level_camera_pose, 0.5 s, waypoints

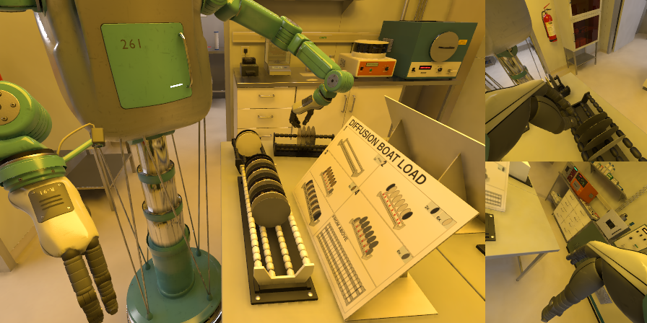R -198 305 226, 0 100 0, 64 0 -77, 96, tips 15 -12 123, 21 106 124, 4 106 125. L 228 362 939, 14 89 44, 99 -12 -9, 6, tips 16 -36 124, 21 -57 126, 4 -58 126. Base. Camera 517, 0 50 87, 100 -1 0
R451576306500600500564500423096t500500500i500500500m500500500 L557590485514589544599488491006t500500500i500500500m500500500 B500500500

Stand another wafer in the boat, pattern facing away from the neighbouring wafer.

L558603492516588544599488488006
